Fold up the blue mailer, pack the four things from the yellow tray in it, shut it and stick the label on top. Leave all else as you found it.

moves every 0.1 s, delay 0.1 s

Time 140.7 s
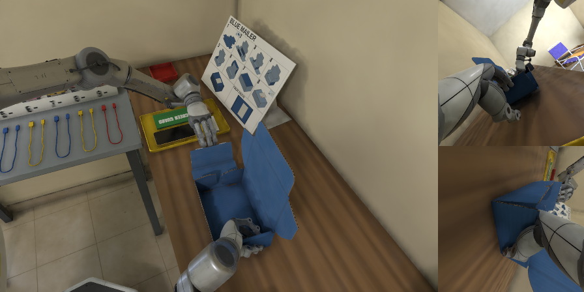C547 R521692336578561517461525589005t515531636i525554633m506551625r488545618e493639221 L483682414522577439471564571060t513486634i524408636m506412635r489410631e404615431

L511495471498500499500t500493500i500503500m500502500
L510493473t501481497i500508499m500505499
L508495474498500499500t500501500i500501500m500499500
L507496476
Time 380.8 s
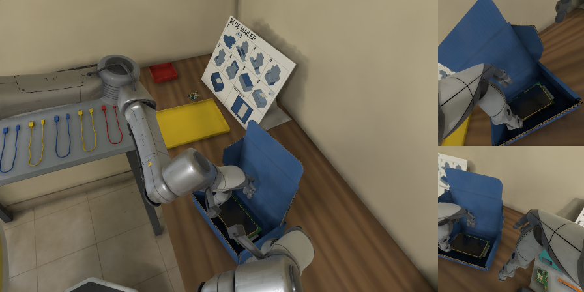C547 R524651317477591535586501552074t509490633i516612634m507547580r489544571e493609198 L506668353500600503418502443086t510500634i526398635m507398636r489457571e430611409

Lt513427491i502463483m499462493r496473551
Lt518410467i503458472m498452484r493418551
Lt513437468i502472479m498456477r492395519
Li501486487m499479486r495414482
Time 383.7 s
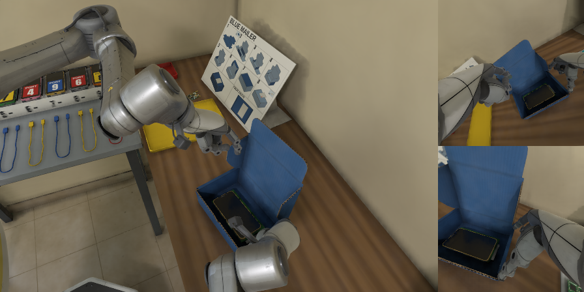C547 R524674333476591535585502553074t509490633i517612634m507547580r489544571e495629214 L494622358494600494418491443000t527414601i531382631m505456570r489459563e424581420

L542482528497500505500
L544494527498500504500
L539501523498500502500
L525512515
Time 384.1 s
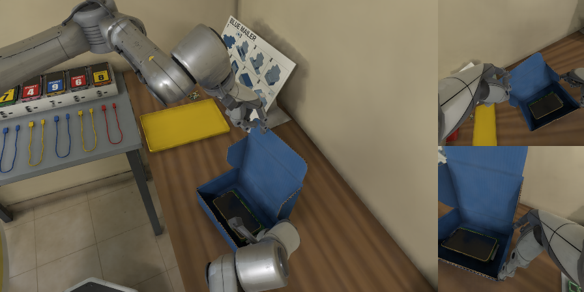C547 R525674333477591535585501553074t509490633i517612634m507547580r489544571e495629214 L511619368486598489419482444000t527414601i531382631m505456570r489459563e427578416

L509524507
L500523502
R498499501 Li500505502
Li499508503
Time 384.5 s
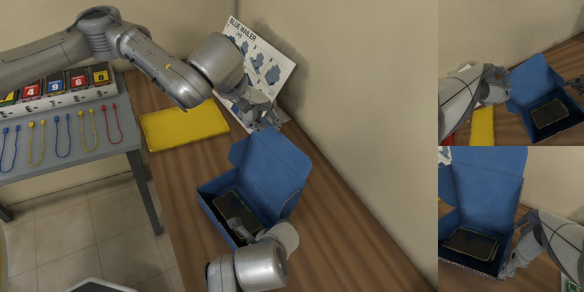C547 R524673333477591535585501553074t509490633i517612634m507547580r489544571e495629214 L514624370490599490419486443000t527414601i532370626m505456570r489459563e427582416

L498509500i499511505
Li499513506
Li499516507
Li499517508
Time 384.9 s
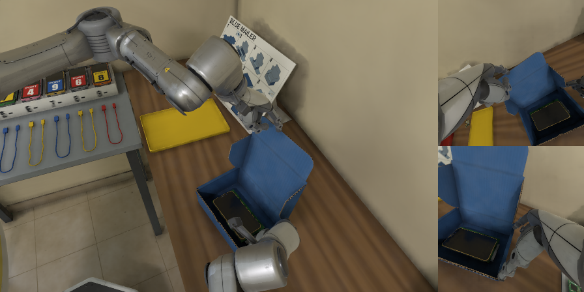C547 R524674333477591535585501553074t509490633i517612634m507547580r489544571e495629214 L515624370491599490419487443000t527414601i532368625m505456570r489459563e427583416

Li499519508
Li498520509
R500499501 Li498521508
Li498521508
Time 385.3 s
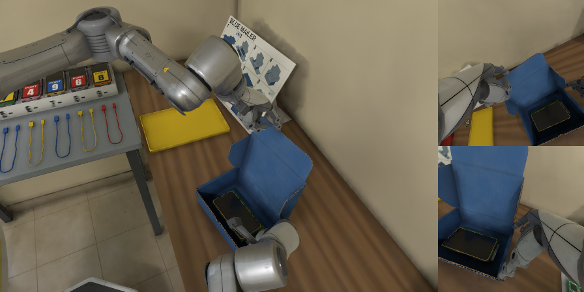C547 R524674333477591535585501553074t509490633i517612634m507547580r489544571e495629214 L515624370492599491419488443000t527414601i532372627m505456570r489459563e427583416

R499499501 Li498521508
Li498522508
Li498523508
Li498525508
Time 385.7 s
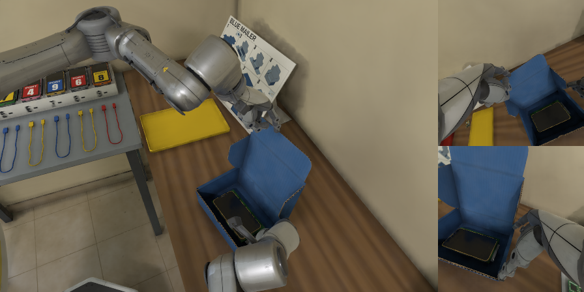C547 R524673333477591535585501553074t509490633i517612634m507547580r489544571e495629214 L515623370493599491419489443000t527414601i532376629m505456570r489459563e427583416

Li497526507
Li497525507
Li497525506
Li497524506
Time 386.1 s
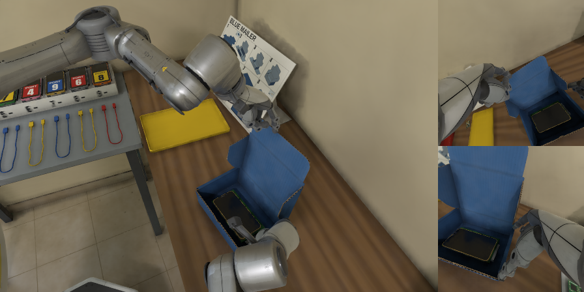C547 R524673333477591535585501553074t509490633i517612634m507547580r489544571e495629214 L515623370493599491418490443000t527414601i531381631m505456570r489459563e427582417

hold
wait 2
Li498520504
hold
Li498519504
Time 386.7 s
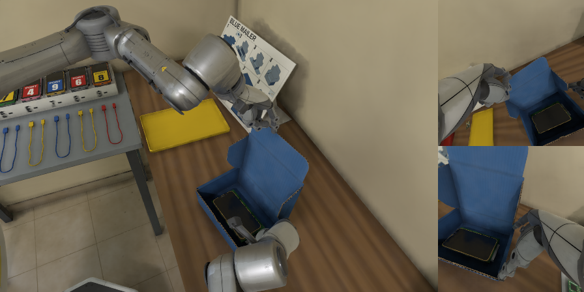C547 R524673333477591535585501553074t509490633i517612634m507547580r489544571e495629214 L515622370494599491418490443000t527414601i531384632m505456570r489459563e427582417

hold
Li498517504
Li498516503
Li498515503
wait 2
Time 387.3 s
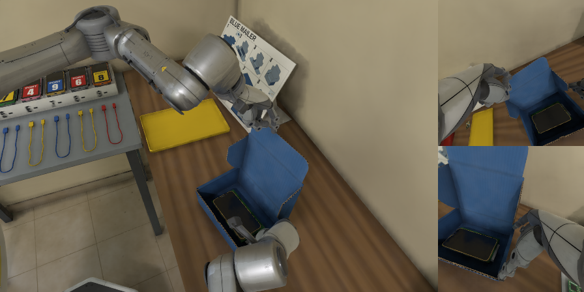C547 R524673333477591535585501553074t509490633i517612634m507547580r489544571e495629214 L515623370494599491418490443000t527414601i531383631m505456570r489459563e427582417

L496514499i497516504
hold
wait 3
Li498516505
hold
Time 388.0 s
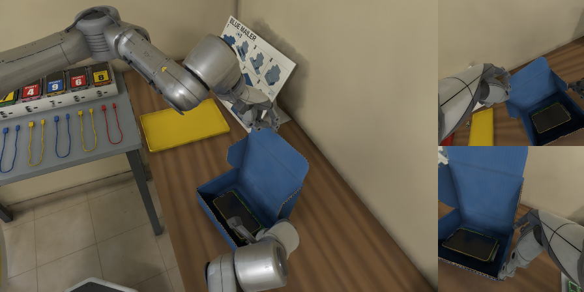C547 R524673333477591535585501553074t509490633i517612634m507547580r489544571e495629214 L515623370494599491418490443000t527414601i531382631m505456570r489459563e427582417

Li498516505
hold
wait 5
Li498520505
R500500501
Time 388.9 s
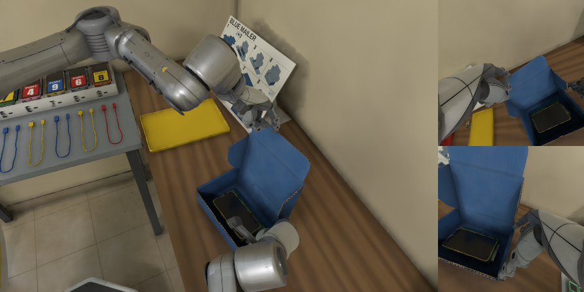C547 R524673333477591535585501553074t509490633i517612634m507547580r489544571e495629214 L515623370493599491418489443000t527414601i531379630m505456570r489459563e427583417

R504502504500501500500 Li498521505
R507504507500502500500 Li498521505
R505507506
R501509503 L497512500
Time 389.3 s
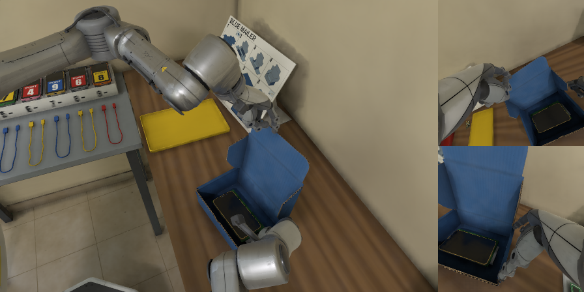C547 R527675335477591535585501552074t509490633i517612634m507547580r489544571e495630217 L515623370494599491418490443000t527414601i531382631m505456570r489459563e427582417

R499511502 L497504499
R498511502 L498497500
R498511501i499500500 L505499505498501507500i498514503
Rt500503501 L511506510498502505500i498509502
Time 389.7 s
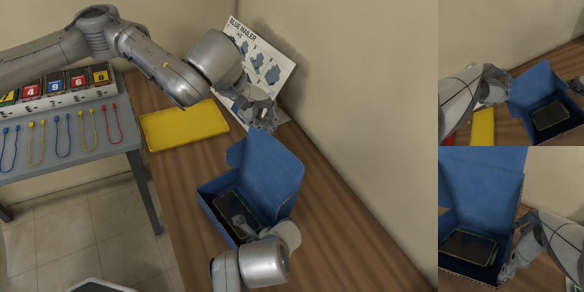C547 R527676335477591535585501552076t508488632i517612634m507547580r489544571e495631217 L516621371490599490418486444000t527414601i530398635m505456570r489459563e428581415

L509514508i498507501e505503495
Rt501504501 L503520504i498504501
L498521502i499501501
R498511501 L497520501i499502501
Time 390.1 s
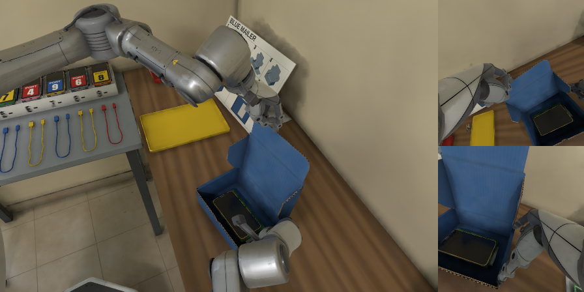C547 R527676335477591535585502552076t509488632i517613634m507547580r489544571e495631218 L519622373492599490418488445000t527414601i530391634m505456570r489459563e428581415

Rt501505502i499499500 Li499503501
R498511501500501500500i499498500 Li499504501
Ri499497500 Li499504501
Rt501506502i499496501
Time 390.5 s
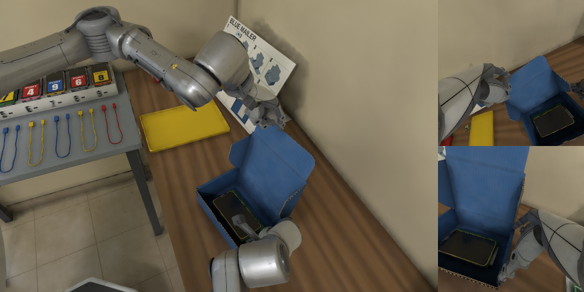C547 R527676336477591535585501552076t508488632i517612634m507547580r489544571e495631218 L519624373492599490418488445000t527414601i531377629m505456570r489459563e428582415

Rt501507502i499494502 Li499511504
Ri499492502 Li499512505
Rt501508502i499490502
Ri499489503 Li499514505
Rt501509503i498488503 Li499517506
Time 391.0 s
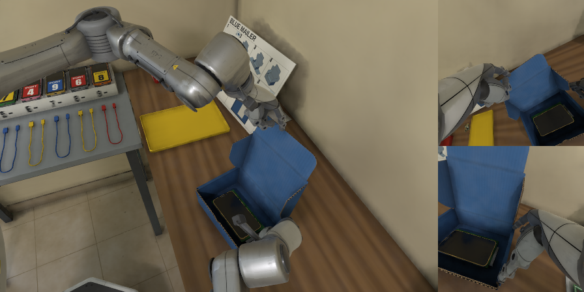C547 R527676336477591535585501552076t508487632i517612634m507547580r489544571e495631218 L519624373491599490418487445000t527414601i531374628m505456570r489459563e428582415

Ri499486503 Li499518506
Rt502510503
Rt501511503 Li499518506
L498507499i499518506
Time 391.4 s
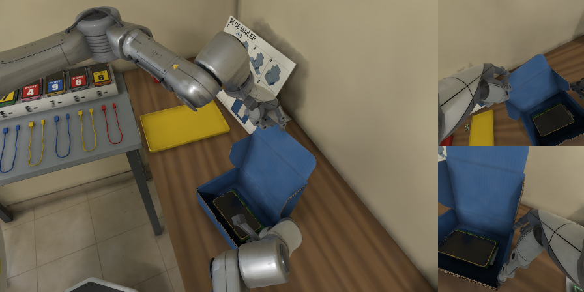C547 R527676336478591536586501552075t508487632i516610635m507547580r489544571e495631217 L519624373491599490418487444000t527414601i531376629m505456570r489459563e428582415

L497499499i499519506
Rt502512503 L497490499i499520506
L498484499
Rt502513503 L499482500
